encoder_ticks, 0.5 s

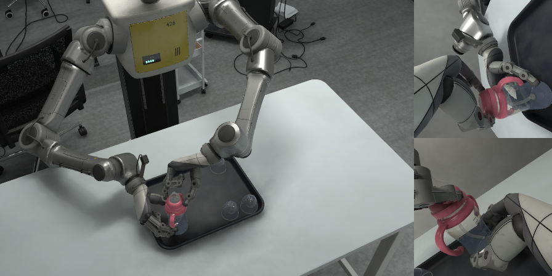R joints 33 51 -25 101 -152 42 -73, 745 -214 40, 55 71 -44, 79 -62 0, 50, tips 13 15 134, 26 81 135, 7 82 135, -11 47 60. L joints 103 21 -117 59 22 41 19, 738 -204 141, 52 -57 -63, 73 69 -2, 28, tips 13 -19 134, 16 -78 135, 7 -48 71, -11 -46 63. Torso joints 659. Camera 1475 -445 1207, -62 29 -73, 43 90 -1
2419,2629,1761,3193,324,2527,1222,50,13,15,134,26,81,135,7,82,135,-11,47,60,3220,2286,720,2716,2303,2515,2264,28,13,-19,134,16,-78,135,7,-48,71,-11,-46,63,659

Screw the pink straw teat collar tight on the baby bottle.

2418,2629,1761,3192,324,2524,1221,35,17,46,127,24,66,132,6,66,131,-11,46,60,3213,2257,699,2641,2301,2608,2260,13,14,-41,130,19,-56,130,7,-48,69,-11,-46,61,658
